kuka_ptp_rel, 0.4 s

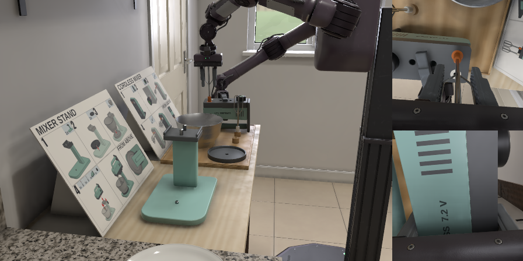R joints 59 22 -93 41 -58 82 92, 480 -34 102, -31 95 1, 3 1 100, 70. L joints 109 -1 -120 68 -68 31 78, 546 -17 210, -3 -1 -100, 99 13 -3, 35. Torso joints 840. Base. Camera 137 1544 530, 27 -91 -31, -96 -28 0

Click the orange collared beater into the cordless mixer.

R: PTP_REL {A1 0.00, A2 -0.02, A3 -0.06, A4 -0.05, A5 0.06, A6 0.06, A7 0.01}
R: GRIP(60.3)
L: PTP_REL {A1 0.04, A2 -0.15, A3 -0.12, A4 -0.14, A5 -0.03, A6 0.01, A7 -0.19}
L: GRIP(56.5)
